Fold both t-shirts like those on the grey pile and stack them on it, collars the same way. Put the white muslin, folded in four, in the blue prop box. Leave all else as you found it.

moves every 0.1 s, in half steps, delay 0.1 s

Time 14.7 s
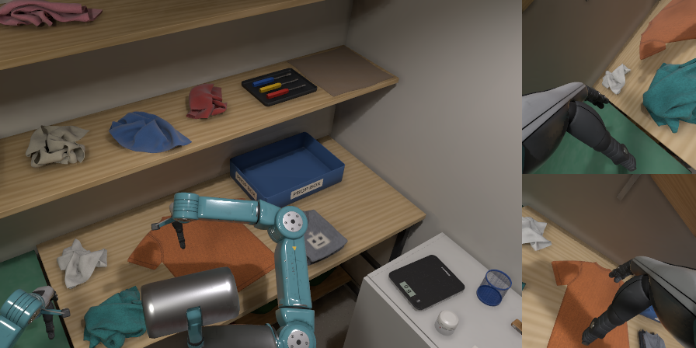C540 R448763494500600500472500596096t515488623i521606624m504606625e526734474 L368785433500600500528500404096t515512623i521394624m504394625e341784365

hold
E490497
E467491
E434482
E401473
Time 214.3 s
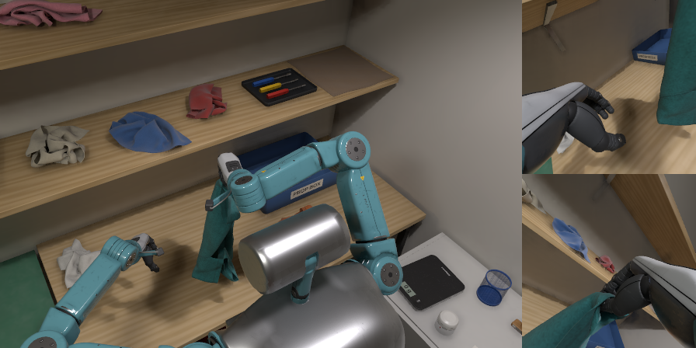C540 R483704489486585551478448582002t511534625i521549625m502552627e558674480 L434766468533594511528501404042t515482624i521424625m504424626e401726370

R494500510e504492493 L504468505507492474500
R494498513e504490493 L507466504508492472500
R494500513e504492493 L508468503508490472500
R493500512e503492492 L509468501510492473500
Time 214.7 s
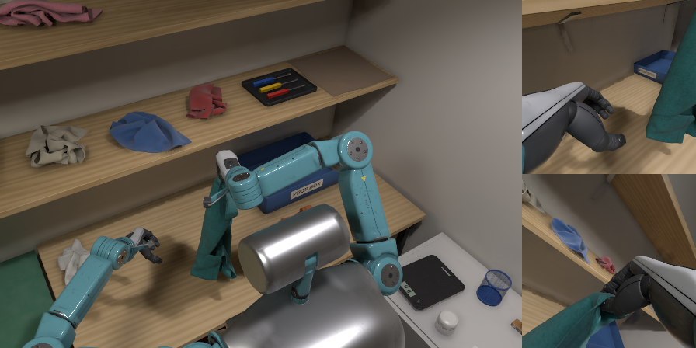C540 R481704491487585551478448582002t511534625i521549625m502552627e559672478 L435759469550584519534500406042t515482624i521424625m504424626e401726367

R491500514e503494492 L510466499513492473500
R491498514e499498497 L513464499513492473500
R490500515e496502502 L515464498513494473500
R490500515 L517464499513494473500
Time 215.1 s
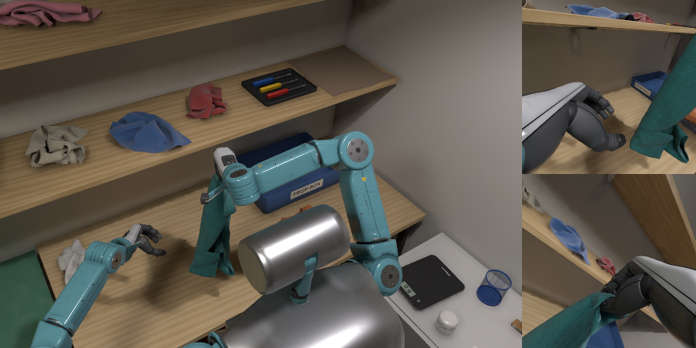C540 R480704494487585551478448582002t511534625i521549625m502552627e559671477 L438750469565571529540501408042t515482624i521424625m504424626e401727363

R490500515 L520466498512494474500
R490500515 L523466498512494474500
R490500515 L526466500512492474500
R491500514 L528468501512492474500
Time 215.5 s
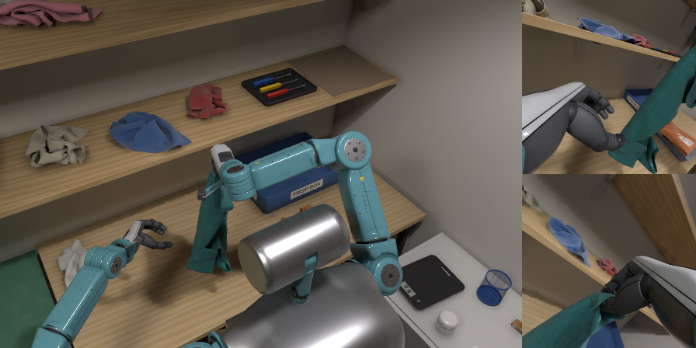C540 R477704497487585551478448582002t511534625i521549625m502552627e558672478 L443742469575554538544501410042t515482624i521424625m504424626e401728359

R493500512 L527470503512494474500
R494500510 L529472507511494479500
R494500510 L531474510509494482500
R495500508 L538476515508496484500
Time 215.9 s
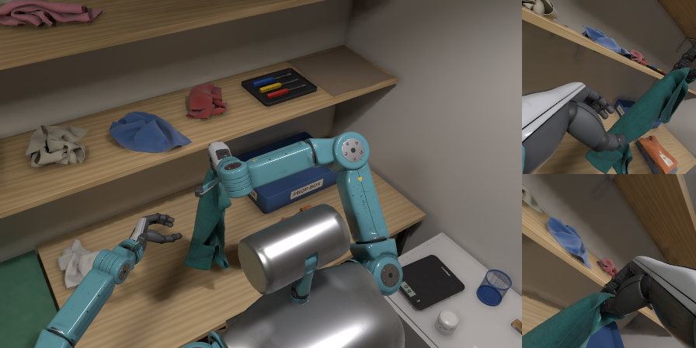C540 R476704500487585551478448582002t511534625i521549625m502552627e558673479 L450735471581538546549500413042t515482624i521424625m504424626e401729358

R496500507 L542478520509496486500
R497500505 L546478524506496490500
R497498505 L547480527506496490500
R497498505 L544482528506496490500
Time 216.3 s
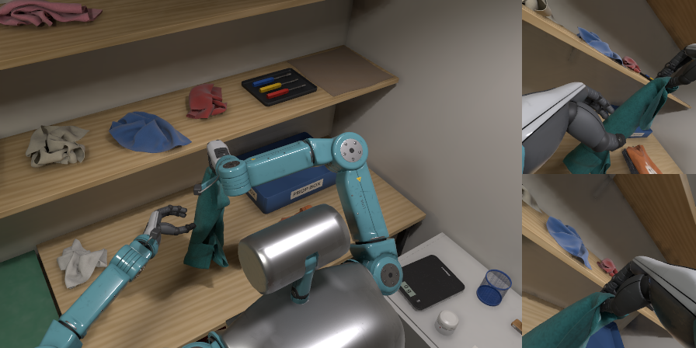C540 R475704501487585551478448582002t511534625i521549625m502552627e557673479 L459730475582528550552500414042t515482624i521424625m504424626e401730365

R498500503 L537486524505496492500e505520544
R499500502 L522492514
hold
L500500500
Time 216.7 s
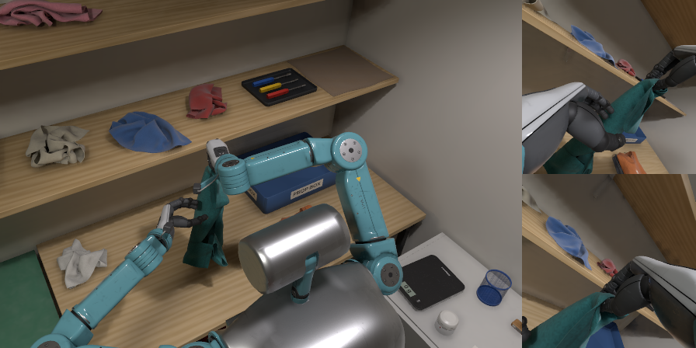C540 R474704502486585551478448582002t511534625i521549625m502552627e557674479 L465727480582522552553501415042t515482624i521424625m504424626e402734373

R500500500
hold
hold
hold
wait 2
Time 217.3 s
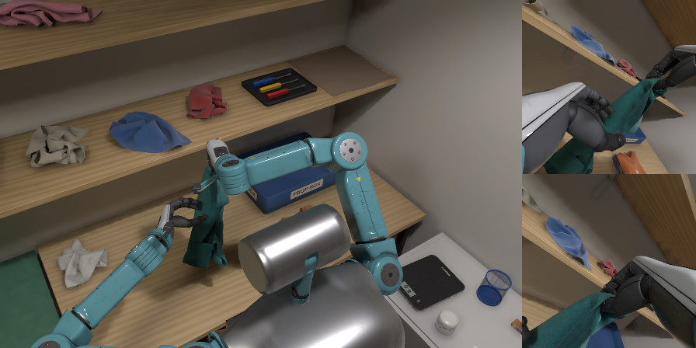C540 R474704502486585551478448582002t511534625i521549625m502552627e557674479 L465727479582522552553500415042t515482624i521424625m504424626e402734373

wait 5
L508500503
L514500504
L517500506499500497500
L518500505
L520500506
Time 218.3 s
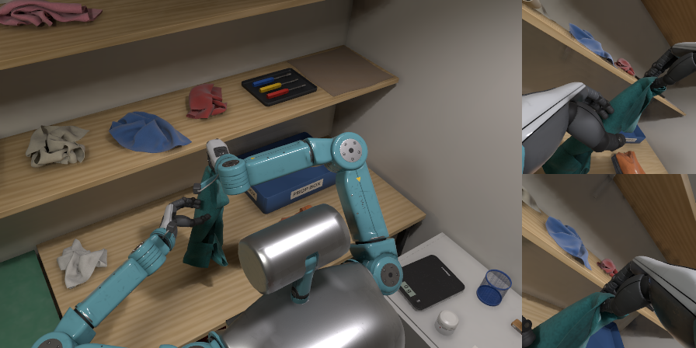C540 R474704502486585551478448582002t511534625i521549625m502552627e557674479 L467728480583522552553500415042t515482624i521424625m504424626e402736376

L520500506
L522500507
L523500508
L522500509
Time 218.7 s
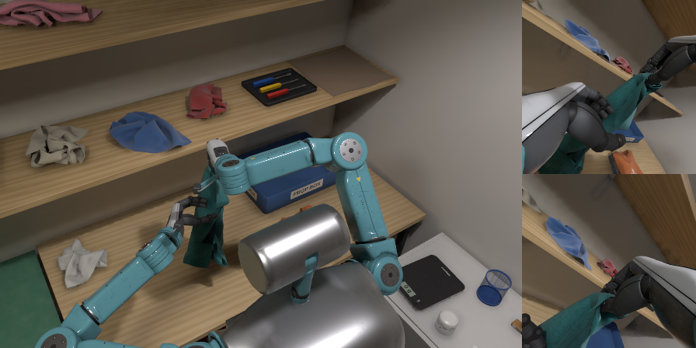C540 R474704502486585551478448582002t511534625i521549625m502552627e557674479 L472728482583521552553500415042t515482624i521424625m504424626e403737380

L521500511
L520502513
L520502513
L517502511
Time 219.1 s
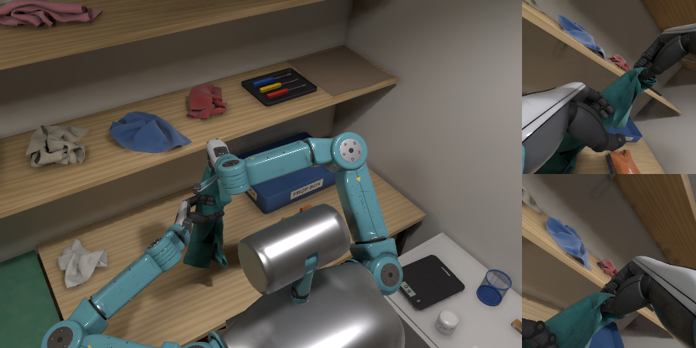C540 R474704502486585551478448582002t511534625i521549625m502552627e557674479 L477728484583521552553500415042t515482624i521424625m504424626e405739385

L516502512
L514502511e505498518
L512502510
hold
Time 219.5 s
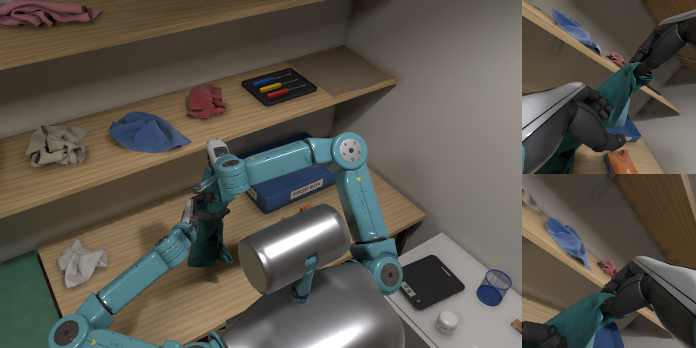C540 R474704502487585551478448582002t511534625i521549625m502552627e557674479 L480728486583521552553500415042t515482624i521424625m504424626e407740390

hold
L500500500
hold
hold
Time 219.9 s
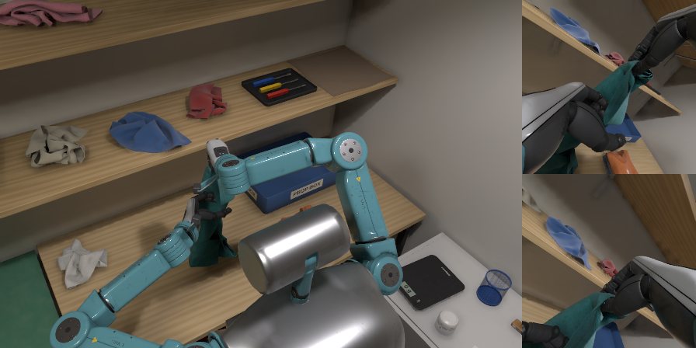C540 R474704502486585551478448582002t511534625i521549625m502552627e557674479 L481728487583521552553500415042t515482624i521424625m504424626e407740391

hold
hold
hold
hold
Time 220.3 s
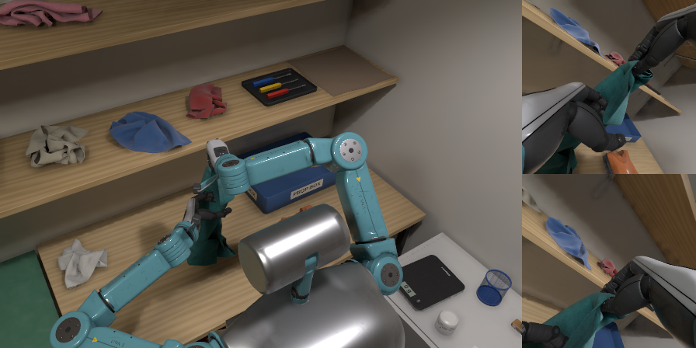C540 R474704502486585551478448582002t511534625i521549625m502552627e557674479 L481728487583521552553500415042t515482624i521424625m504424626e407740391

hold
hold
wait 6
L502500501t500495500i500504500m500505500
L505498503
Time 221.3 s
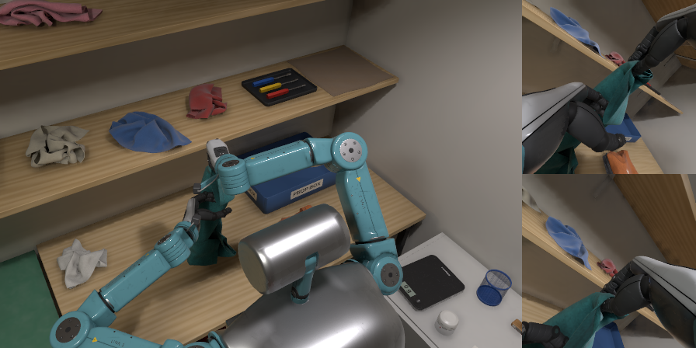C540 R474704502486585551478448582002t511534625i521549625m502552627e557674479 L481728487583521552553500415042t515482624i521424625m504424626e407740391

L504496505t500495500i500504500m500506500
L504496505t500496500i500504500m500506500
L502498504t500496500i500504500m500506500
L502498504t499496500i500504500m500506500
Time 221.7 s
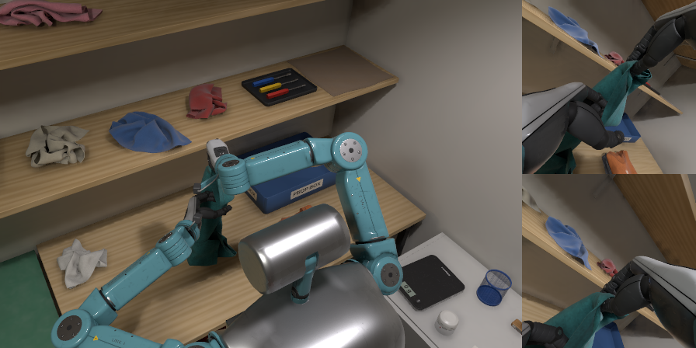C540 R474704502486585551478448582002t511534625i521549625m502552627e557674479 L482728488583521552553500415031t516476624i521430625m504431626e408740392

L501498506t499496500i500504500m500506500
L500498504t500496500i500504500m500506500
L498500503t500496500i500504500m500506500
L498500503t500496500i500504500m500506499
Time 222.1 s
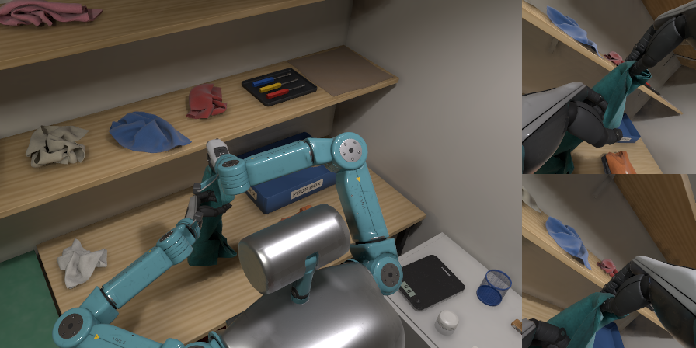C540 R474704502486585551478448582002t511534625i521549625m502552627e557674479 L482727489583521552553500415019t515471624i521435625m504439626e408740393

L497500505t500496500i500504500m500506499
L498500506t500495500i500504500m500505500
L497500505t500495500i500504500m500504500
L495500504t500495500i500504500m500505500
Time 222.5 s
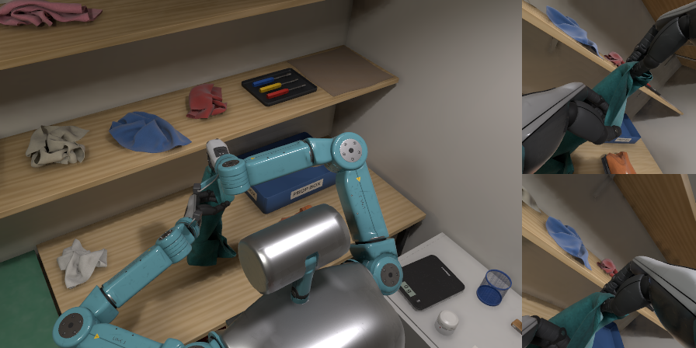C540 R474704502486585551478448582002t511534625i521549625m502552627e557674479 L481727490583521552553500415008t515466624i521440625m504446625e408740393

L495500504t500495500i500504500m500505500
L499500502499500502500t500495500i500504500m500505500
Lt500494500i500505500
Lt500492499i500505500
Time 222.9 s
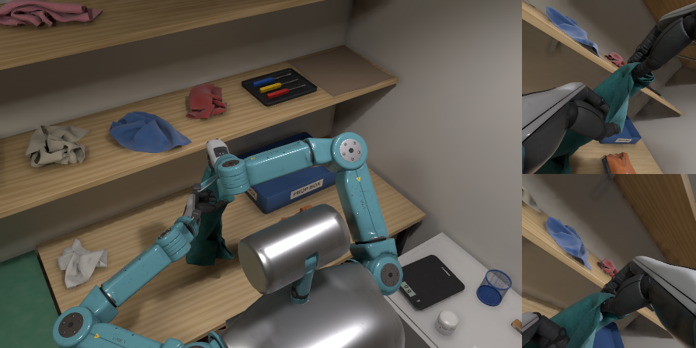C540 R474704502486585551478448582002t511534625i521549625m502552627e557674479 L481727491583522552553500415000t515462625i521444625m504451626e408739394

Lt500496499i500506500
Li500507499
Lt500490497i499506498m501505498
Lt502475491i498513494m501509495
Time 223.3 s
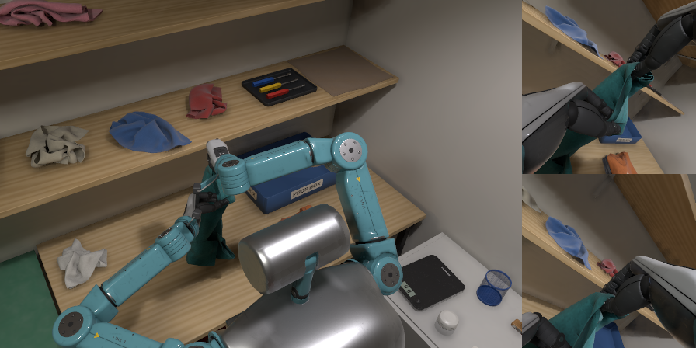C540 R474704502486585551478448582002t511534625i521549625m502552627e557674479 L481727491583522552553500415000t515463626i522447626m503451627e408739394

Lt504463483i497520490m502513493
Lt505459480i498522488m502514492
Lm503513492
hold
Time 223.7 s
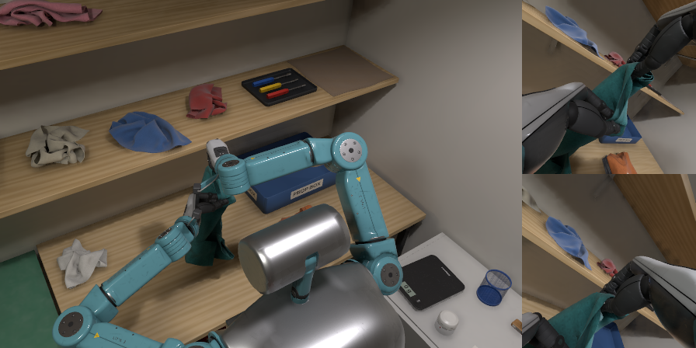C540 R474704502486585551478448582002t511534625i521549625m502552627e557674479 L481727491583522552553500415000t515461626i522449626m503452626e408739394

Lt505461480
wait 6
R503502502499494502500 L489496498497500505500
R507502504499486502500 L478488493496500510500
R508504505500482500500 L473480490494500513500
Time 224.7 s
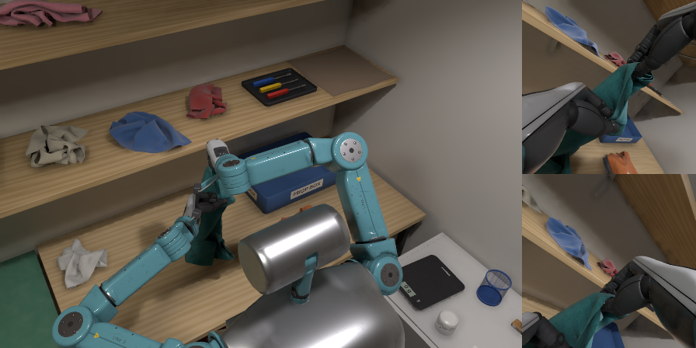C540 R475704502485585550476448582002t511534625i521549625m502552627e558674480 L480727491582524552553500415000t515460625i521448626m503451626e408738393

R508508505500480500500 L470478491491500514500
R507510504498478499500 L468476491489500517500
R507512504498476499500e540512518 L468476491489500517500
R508512503500476500500e541512517 L468472491489500517500
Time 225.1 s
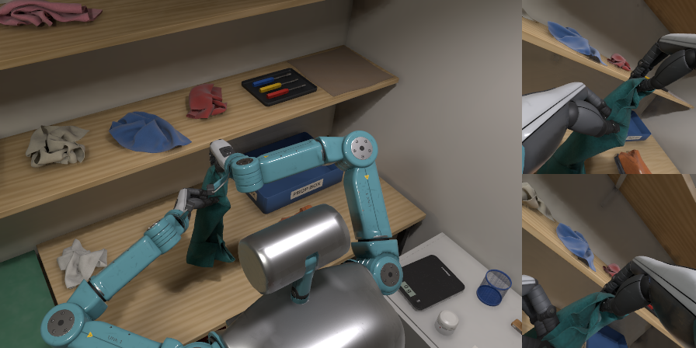C540 R476706503478585547465448578002t511534625i521549625m502552627e565676485 L473723489579535550553500415000t515460625i521448626m503451626e405728389

R506514502500476500500 L468470491489500517500
R503518499499476502500 L469466492489500517500e502448489
R503522499499478502500 L470466495489500517500e505454496
R502524497500478500500 L473464497489500517500e504462498
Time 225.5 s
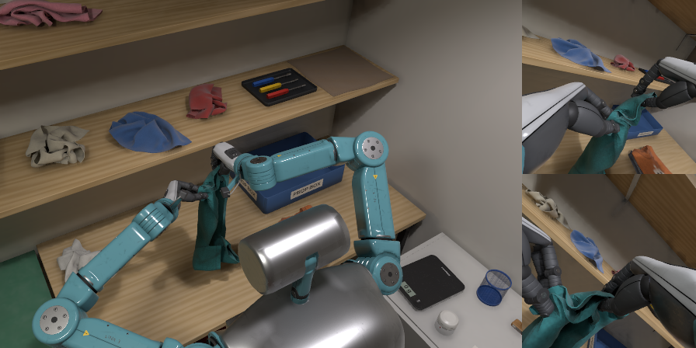C540 R477709503470585543451448570002t512534625i521549625m502552627e573680489 L467717487574548547553500415000t515460625i521448626m503451626e405718386

R500526496500478500500 L476464497490500515500
R502528494498480499500 L477466499493500515500
R503526495498482499500 L478466501493500515500
R502526494500484500500 L483470501493500512500
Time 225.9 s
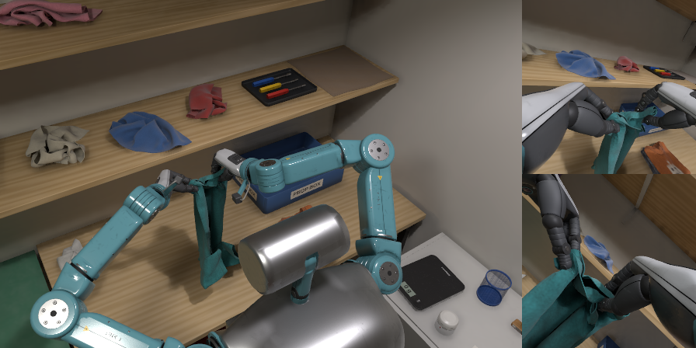C540 R477714502464585537441448562002t512534625i521549625m502551627e579685492 L461710486568559543553500415000t515460625i521448626m503451626e406711386

R502522494500486500500 L486474500494500510500
R500514496 L493484500
hold
hold
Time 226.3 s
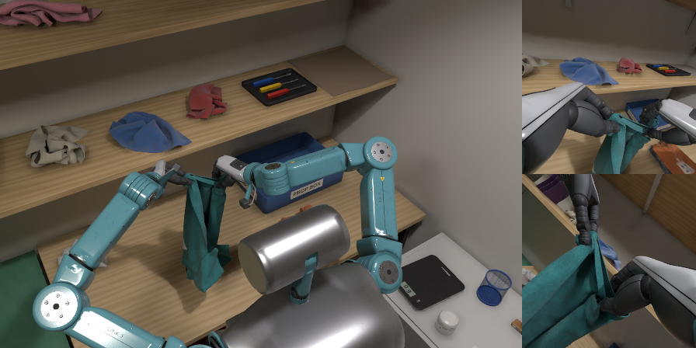C540 R477719501461586534435448556002t512534626i521549625m502551627e582689495 L458705486564566540553500415000t515460625i521448626m503451626e407707388

hold
hold
hold
hold
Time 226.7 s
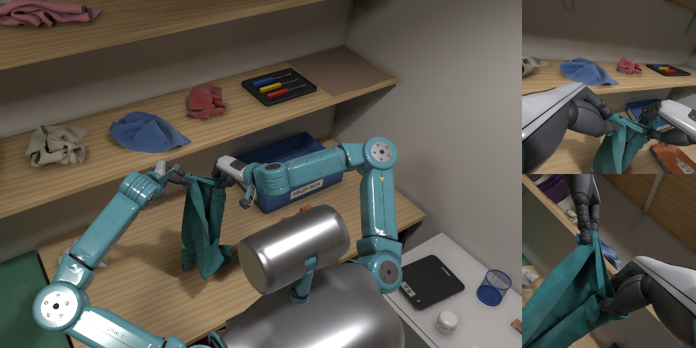C540 R477719501461586534435448556002t512534626i521549625m502551627e582689495 L458705486563566540553501415000t515460625i521448626m503451626e408707388

Rt507540481i498479489
Rt505528489i499490494m502494495
Rt503502498i500511500m501513500
Rt503484499i500526502m501522499
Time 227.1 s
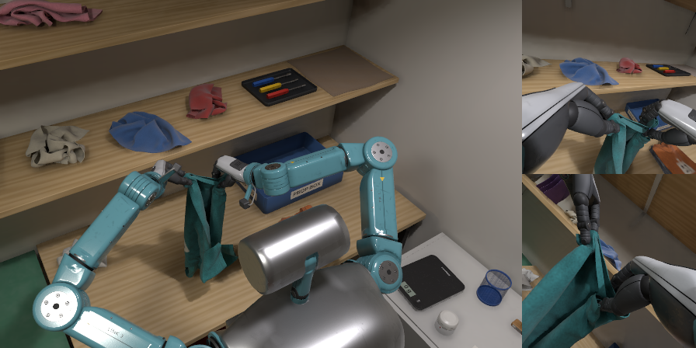C540 R477719501461586534435448556002t512534625i521550625m503552627e582689495 L458705486564566540553501415000t515460625i521448626m503451626e408707388

Rt503479500i500526500m501519499
Rt501481500i500518499m501515499
Rt500492500i500506499
Rt500498500
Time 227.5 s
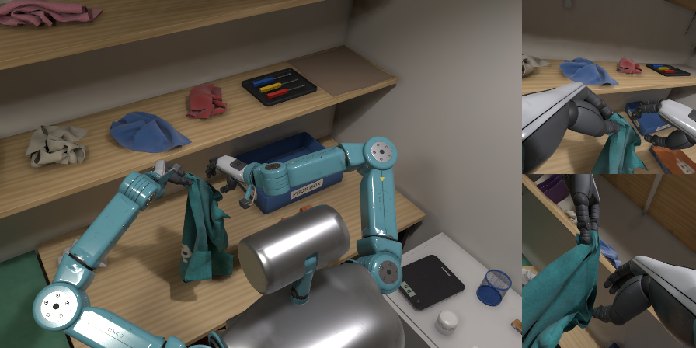C540 R477719501461586534435448556043t515517625i521577625m504574626e582689495 L458705486564566540553501415000t515460625i521448626m503451626e407707388

Rm500501500
Rt500501500
hold
hold
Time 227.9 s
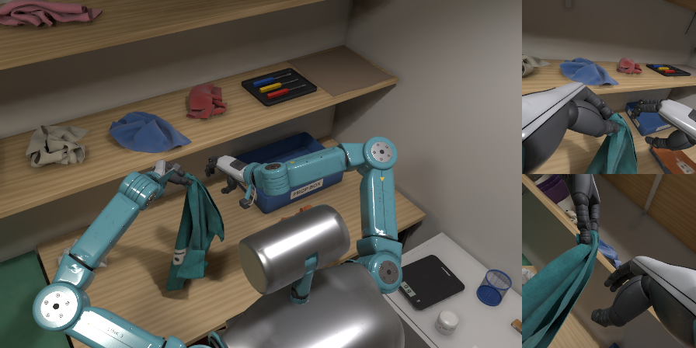C540 R477719501461586534435448556048t515515625i521578625m504578625e582689495 L458705486564566540553501415000t515460625i521448626m503451626e407707388

hold
hold
hold
hold
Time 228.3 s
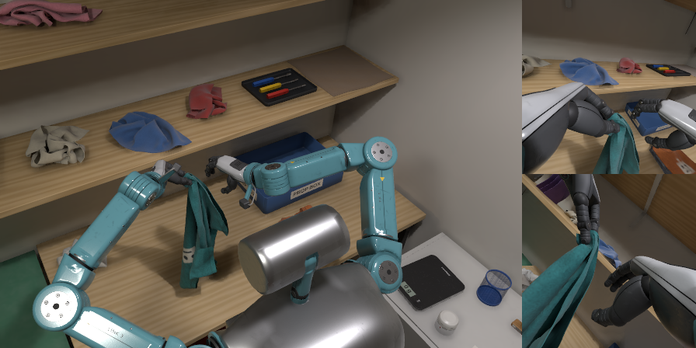C540 R477719501461586534435448556047t515516625i521578625m504578625e582689495 L458705486564566540553501415000t515460625i521448626m503451626e407707388

hold
hold
hold
hold
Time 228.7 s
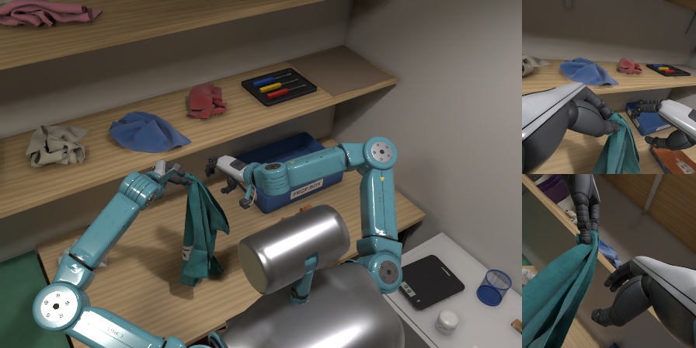C540 R477719501461586534435448556047t515516625i521578625m504578625e582689495 L458705486564566540553501415000t515460625i521448626m503451626e407707388

hold
hold
R503500499
R514494492500496500500 L497496498
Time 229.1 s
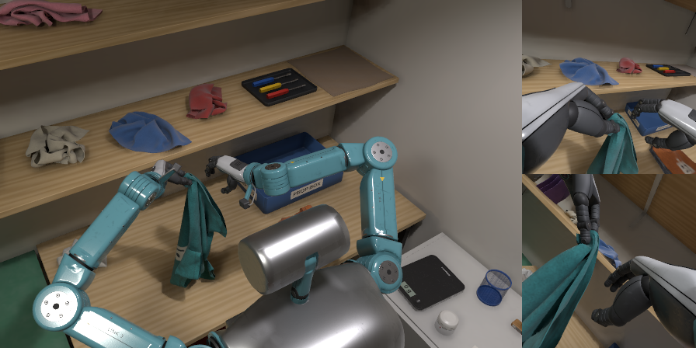C540 R477719501461586534435448556047t515516625i521578625m504578625e582689495 L458705486564566540553501415000t515460625i521448626m503451626e407707388

R527488487502494501500 L495494497
R538486484502492501500e546498494 L493490496
R543488485500490500500e552502493 L493490496
R542490489500490500500e554508494 L493492496
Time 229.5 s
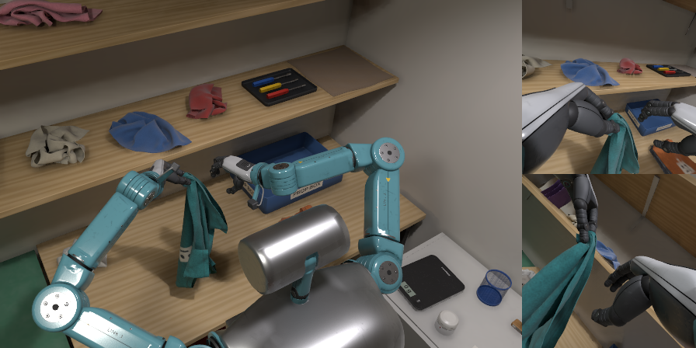C540 R482717498459585533433447553047t515516625i521578625m504578625e588689494 L457704485564566540553500415000t514460625i521448626m503451626e407706387

R543494496500490500500e555516495 L493494496498500499500
R543498503501488503500e560526495 L493492496
R544504509501488506500 L495494497
R544512513501488506500 L497494498
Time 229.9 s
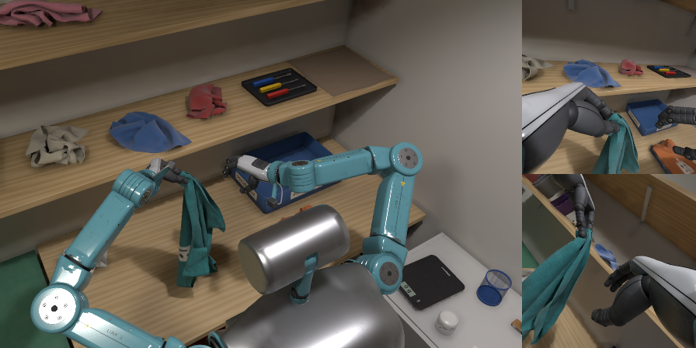C540 R491715497456584530430446547047t515516625i521578625m504578625e600692493 L455702484564566540553500415000t514460625i521448626m503451626e407706387

R544518513502486504500 L496494500
R544524513504486505500 L495494497
R542530512503488507500 L495494497
R542534512501488506500
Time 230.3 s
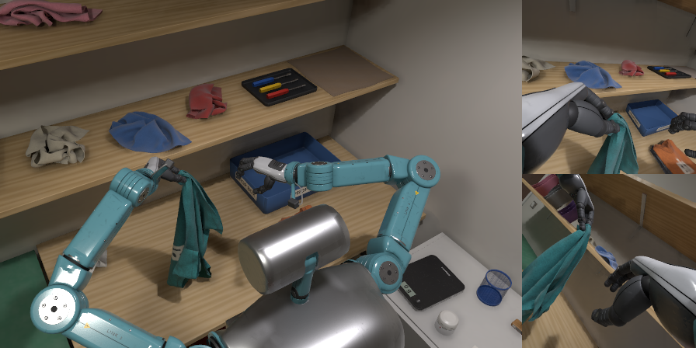C540 R500719500449582527428443539047t515516625i521578625m504578625e614702491 L454701484564566540553500415000t514460625i521448626m503451626e407706386

R541540514501488506500 L497496498
R539544513502488504500
R537546512502488504500 L498496499
R533548511501488506500 L498498499
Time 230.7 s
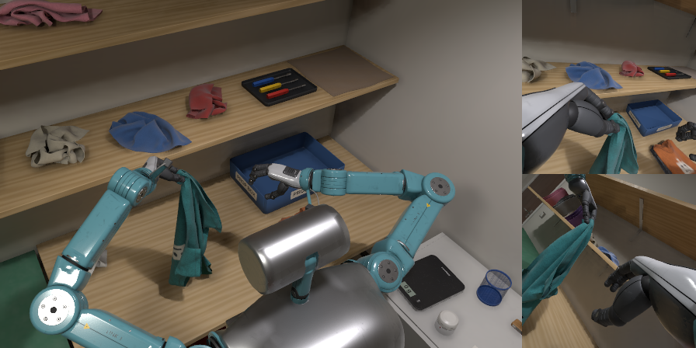C540 R509727503444579524427439532047t515516625i521578625m504578625e626714487 L454701483564566540553500415000t514460625i521448626m503451626e407706386

R531550510501490506500 L498498499
R529548511502492504500
R523542508502492504500
R513524506
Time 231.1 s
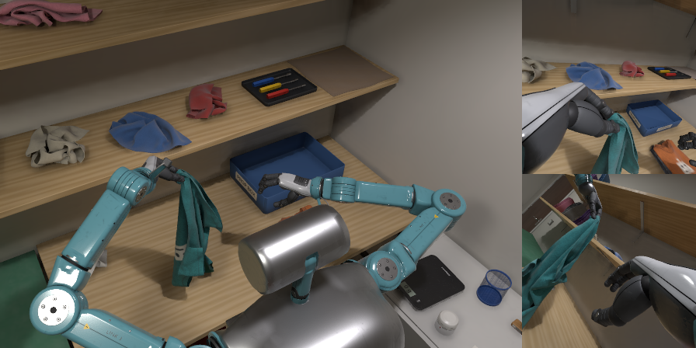C540 R516737505439577521428436525047t515516625i521578625m504578625e634722480 L453700483564566540553500415000t514460625i521448626m503451626e407705386

hold
R500502500
hold
hold
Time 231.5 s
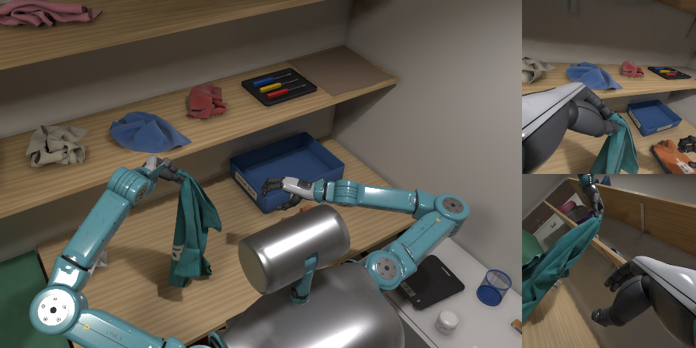C540 R517740505438576520428435523047t515516625i521578625m504578625e636724479 L453700483564566540553500415000t514460625i521448626m503451626e407705386

hold
hold
hold
hold
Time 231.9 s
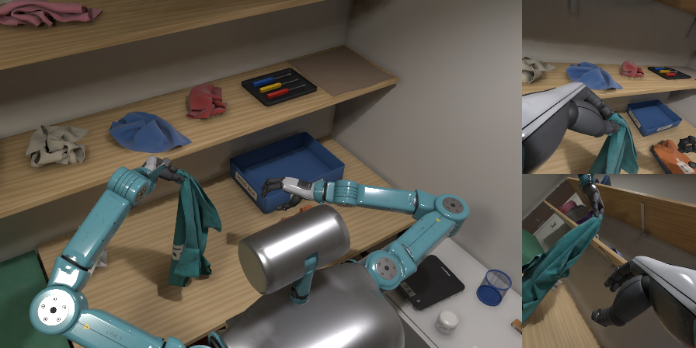C540 R517740505438576520428435523047t515516625i521578625m504578625e636724479 L453700483564566540553500415000t514460625i521448626m503451626e407705386

hold
hold
hold
R499500502498500499500
R498502503494500498500 L500500500500498500500
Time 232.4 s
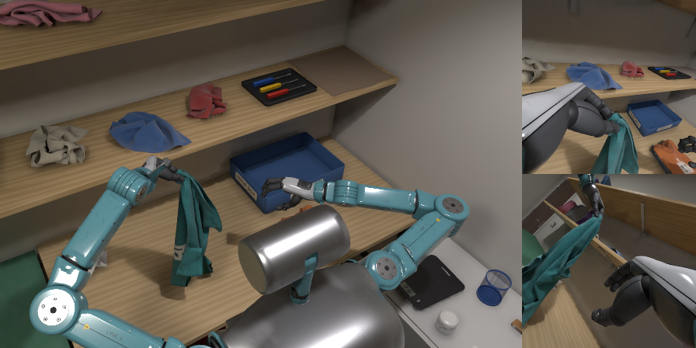C540 R517740505438576520428435523047t515516625i521578625m504578625e636724479 L453700483564566540553500415000t514460625i521448626m503451626e407705386

R497502505489502498500
R496502507487504499500 L500500500500496500500
R496502507484504499500
R496504510484504499500 L500500500499496502500
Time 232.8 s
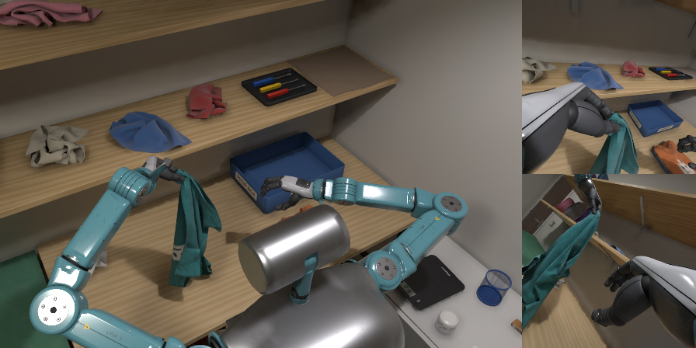C540 R517741506439578515427437528047t515516625i521578625m504578625e635723480 L453700483563566541555500416000t514460625i521448626m503451626e407705386

R496504510482504498500 L499500502500496500500
R495504508482504498500 L499500502500496500500
R492504509482504498500 L499500502500494500500
R492504509479504499500
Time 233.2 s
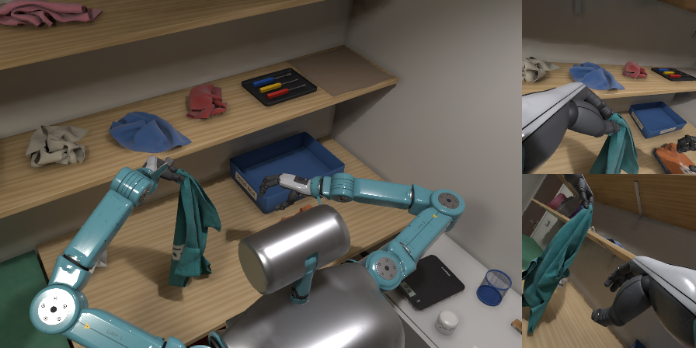C540 R516742508440580507428443538047t515516625i521578625m504578625e633722482 L453700484562566543557500418000t514460625i521448626m503451626e407705386

R492504509479506499500e489486507 L499500502500496500500
R492506509479506499500 L499500502500494500500
R492506509478504498500 L499500502502494501500
R492506509478504498500 L499500502500494500500
